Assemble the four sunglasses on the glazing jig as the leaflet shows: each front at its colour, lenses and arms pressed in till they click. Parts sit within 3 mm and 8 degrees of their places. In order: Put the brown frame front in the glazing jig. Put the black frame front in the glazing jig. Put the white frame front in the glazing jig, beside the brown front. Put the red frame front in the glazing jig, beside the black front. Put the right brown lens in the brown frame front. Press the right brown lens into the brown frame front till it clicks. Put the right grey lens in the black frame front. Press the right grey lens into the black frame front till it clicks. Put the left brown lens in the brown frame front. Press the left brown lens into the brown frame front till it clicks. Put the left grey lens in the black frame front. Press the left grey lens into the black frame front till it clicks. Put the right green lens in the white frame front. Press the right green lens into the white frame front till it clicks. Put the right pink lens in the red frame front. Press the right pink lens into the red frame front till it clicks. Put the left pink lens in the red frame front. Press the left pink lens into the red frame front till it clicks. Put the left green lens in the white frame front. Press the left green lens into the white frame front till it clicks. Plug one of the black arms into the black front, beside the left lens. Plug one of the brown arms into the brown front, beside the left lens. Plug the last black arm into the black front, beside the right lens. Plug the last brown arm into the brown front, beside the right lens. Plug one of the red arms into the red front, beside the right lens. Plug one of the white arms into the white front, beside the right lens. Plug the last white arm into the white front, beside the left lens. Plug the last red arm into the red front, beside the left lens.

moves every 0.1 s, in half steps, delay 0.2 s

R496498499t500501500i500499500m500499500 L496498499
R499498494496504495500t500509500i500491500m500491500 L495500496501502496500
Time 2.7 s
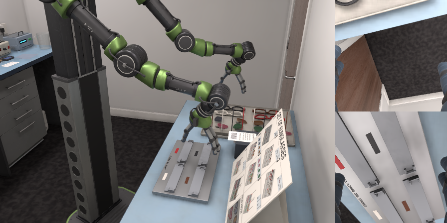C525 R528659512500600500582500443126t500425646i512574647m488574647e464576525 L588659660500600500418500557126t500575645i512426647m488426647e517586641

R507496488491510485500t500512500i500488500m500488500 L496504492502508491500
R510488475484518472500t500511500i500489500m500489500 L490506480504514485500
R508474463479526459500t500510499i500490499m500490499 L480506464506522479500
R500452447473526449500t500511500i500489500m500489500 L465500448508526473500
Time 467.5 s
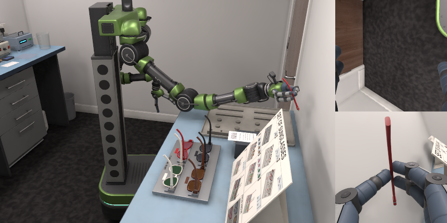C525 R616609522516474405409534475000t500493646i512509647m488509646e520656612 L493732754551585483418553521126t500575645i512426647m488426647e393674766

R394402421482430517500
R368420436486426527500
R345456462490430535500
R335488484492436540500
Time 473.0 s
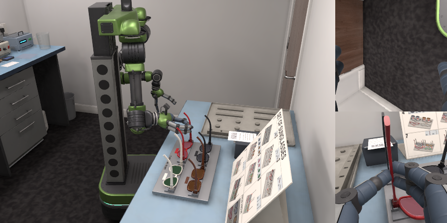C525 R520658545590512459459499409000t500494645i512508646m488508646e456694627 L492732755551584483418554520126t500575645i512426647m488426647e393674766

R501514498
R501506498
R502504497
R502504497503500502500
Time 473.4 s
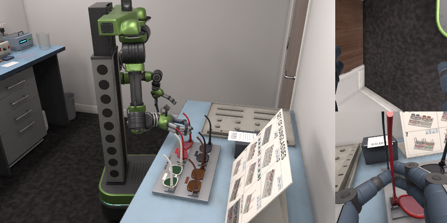C525 R520659545590512459459500409000t500495644i512508646m488509646e456694627 L493732755551584483418554520126t500575645i512426647m488426647e393674766

hold
hold
hold
R500504500t500513493i500489495m500489495
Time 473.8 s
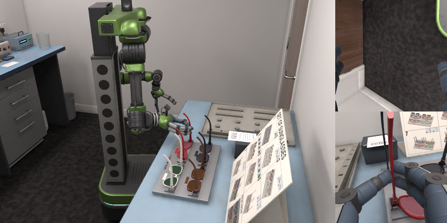C525 R520659545590514459459500409000t500495644i512508646m488509646e456694626 L493732754551584483418553521126t500575645i512426647m488426647e393674766

R500502500t500499500i500499500m500499500
R500500500t500499500i500501500m500501500
Rt500498500i500503500m500503500
Rt500497500i500504500m500504500
R499498502t500494500i500505500m500505500
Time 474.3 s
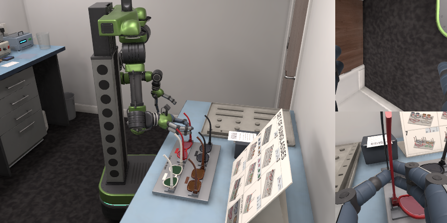C525 R520659545590514459459500409001t500492644i512510647m488511646e456693626 L493732754551584483418553521126t500575645i512426647m488426647e393674766

R488494506t500494501m500503500
R476492512t500495501
R465490519
R459490521
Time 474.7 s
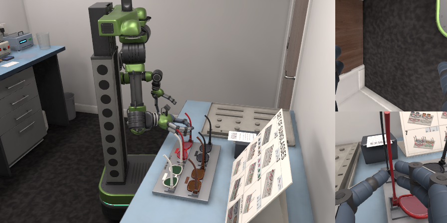C525 R520659545590514459458500409011t500486645i512514647m488515646e455694626 L493732754551584483418553521126t500575645i512426647m488426647e393674766

R455490523
R450490525t500499500
R441490528
R433492532
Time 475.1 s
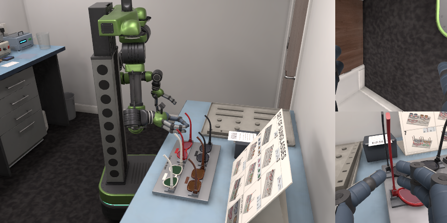C525 R513658548590514459458500409013t500485645i512515647m488515646e454694629 L493732754551584483418553521126t500575645i512426647m488426647e393674766

R437494530
R448496525
R467498517
hold
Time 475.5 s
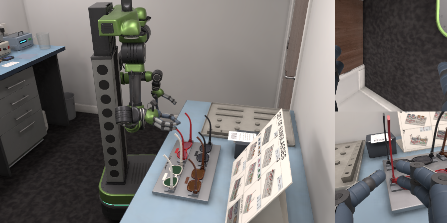C525 R503656552590514459458500409014t500484645i512515647m488515646e452695632 L493732754551584483418553521126t500575645i512426647m488426647e393674766

hold
hold
hold
hold
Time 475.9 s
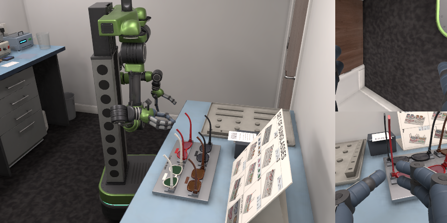C525 R500656554590514459459500409014t500484645i512515647m488515646e451695632 L493732754551584483418553521126t500575645i512426647m488426647e393674766

hold
hold
hold
hold
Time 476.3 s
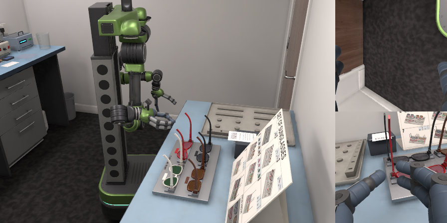C525 R500656554590514459459500409014t500484645i512515647m488515646e451695632 L493732754551584483418553521126t500575645i512426647m488426647e393674766

hold
hold
hold
hold
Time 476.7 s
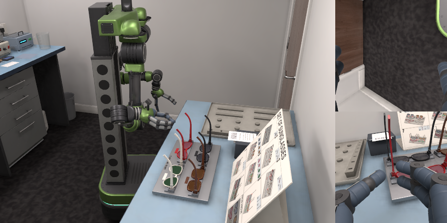C525 R500656554590514459459500409014t500484645i512515647m488515646e451695632 L493732754551584483418553521126t500575645i512426647m488426647e393674766

done
